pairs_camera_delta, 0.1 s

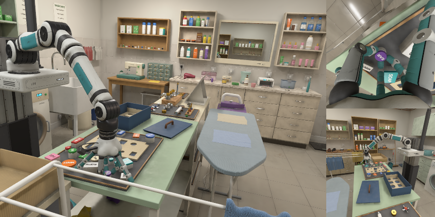R -214 247 860, -7 96 27, 22 -25 94, 29, tips 0 -22 147, 111 -36 131, 13 18 147, -13 18 147, -111 -36 131. Base. Camera 519, 7 -96 -27

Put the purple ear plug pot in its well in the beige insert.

grip=-16 thumb thumb_x=+0 thumb_y=+5 thumb_z=-3 index index_x=+0 index_y=+1 index_z=+0 middle middle_x=-3 middle_y=-5 middle_z=-3 ring ring_x=+3 ring_y=-4 ring_z=-3 little little_x=+0 little_y=+1 little_z=+0 | base forward=+0 left=+0 turn_left=+0.0
